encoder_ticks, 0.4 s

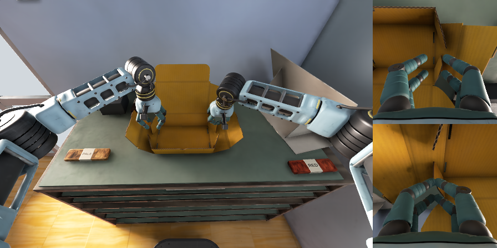R joints 83 35 -89 91 -112 76 148, 579 -130 900, 34 0 -94, -2 100 0, 0, tips 19 -5 130, 19 6 131, -19 5 131, -19 -6 130. L joints 79 30 -75 83 -101 97 142, 534 131 924, 0 0 -100, -1 100 0, 28, tips 18 22 132, 19 -22 131, -19 -22 131, -19 22 131. Torso joints 665. Base. Head 0 48. Camera 133 0 1364, 67 0 -74, 0 -100 0
2998,2443,1033,3085,769,2915,3733,0,19,-5,130,19,6,131,-19,5,131,-19,-6,130,2942,2388,1193,2991,896,3154,3661,28,18,22,132,19,-22,131,-19,-22,131,-19,22,131,665,0,0,2048,2048,2593

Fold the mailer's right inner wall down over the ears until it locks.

2997,2442,1033,3083,768,2914,3733,0,19,2,128,19,-3,127,-19,-4,128,-19,3,127,2894,2408,1172,2991,870,3104,3649,28,18,22,132,19,-22,132,-19,-22,131,-19,23,131,665,0,0,2048,2047,2593
